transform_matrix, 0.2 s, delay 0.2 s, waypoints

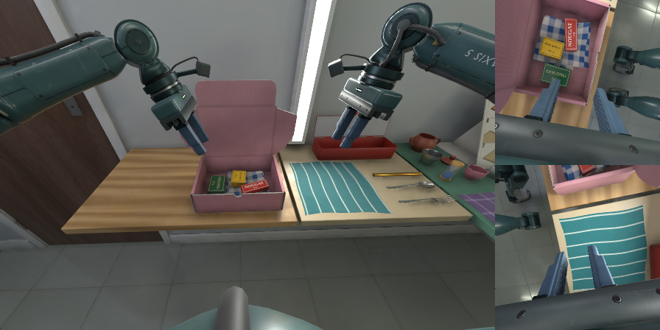R 471 -252 211, -1 21 -98, 100 1 -1, 30. L 488 80 202, -2 -39 -92, -100 1 2, 47. Base. Camera 116 -6 421, 79 -5 -61, -6 -100 0
right matrix: -0.012 1.000 -0.013 0.471 0.978 0.015 0.208 -0.252 0.208 -0.010 -0.978 0.211; gripper: 0.030
left matrix: -0.001 -1.000 -0.024 0.488 -0.922 0.010 -0.386 0.080 0.387 0.022 -0.922 0.202; gripper: 0.047
base: 0.000 0.000 0.000

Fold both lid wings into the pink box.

right matrix: -0.012 1.000 -0.004 0.567 0.978 0.013 0.206 -0.198 0.206 -0.002 -0.979 0.236
left matrix: -0.007 -1.000 -0.013 0.568 -0.958 0.010 -0.286 0.146 0.286 0.011 -0.958 0.247; gripper: 0.029
base: -0.001 0.000 0.000
